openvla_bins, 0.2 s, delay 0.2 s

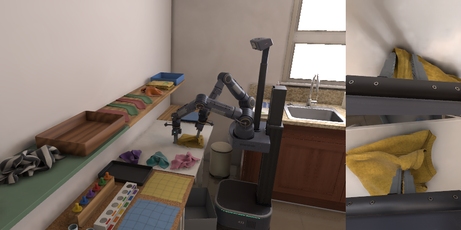R 206 175 2100, -21 90 37, -26 31 -91, 3. L 25 221 2141, -2 94 33, 26 -32 91, 30. Base. Camera 1670, 1 -94 -33

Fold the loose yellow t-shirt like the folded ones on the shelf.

128 128 128 128 128 128 6 128 128 127 128 128 128 41 128 128 128
